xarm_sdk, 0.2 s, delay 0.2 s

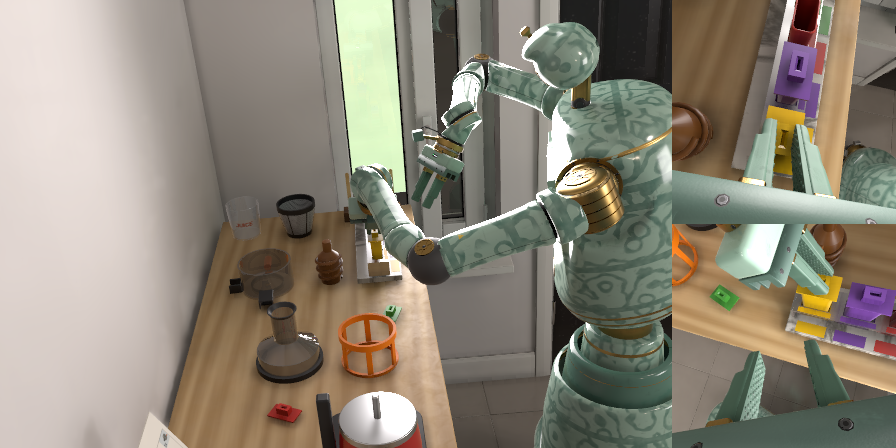R 463 -58 194, 44 38 -82, 66 -75 0, 37. L 580 -35 126, 14 -54 -83, -97 -23 -2, 15. Base. Camera 172 1644 1040, 26 -85 -46, -97 -23 -10
right.set_servo_cartesian([463.4, -57.6, 194.2, 179.7, -35.1, 41.3])
right.set_gripper_position(288)
left.set_servo_cartesian([580.0, -34.6, 126.0, -178.9, -33.9, -77.3])
left.set_gripper_position(115)
base.move(0.0, 0.0, 0.0)

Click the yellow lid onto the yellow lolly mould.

right.set_servo_cartesian([464.5, -57.6, 193.7, 179.8, -35.1, 41.3])
left.set_servo_cartesian([579.9, -35.7, 114.7, -179.7, -33.7, -76.8])
left.set_gripper_position(72)
base.move(0.0, -0.1, 0.0)
